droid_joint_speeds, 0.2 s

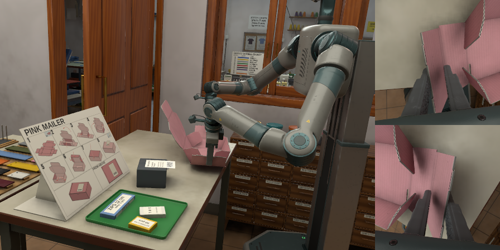R joints 31 48 -47 107 71 -78 42, 513 -232 61, 0 38 -93, 0 -93 -38, 24. L joints 22 36 -30 109 61 -93 40, 513 203 63, 1 -37 -93, 0 -93 37, 24. Torso joints 813. Base. Camera 566 1508 535, 4 -97 -24, -100 -5 6

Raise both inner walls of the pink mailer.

[0.00, 0.00, 0.00, 0.00, 0.00, 0.00, 0.00, 1.00, 0.00, 0.00, 0.00, -0.01, 0.01, 0.00, -0.01, 1.00, 0.000, 0.000, 0.000, 0.00]
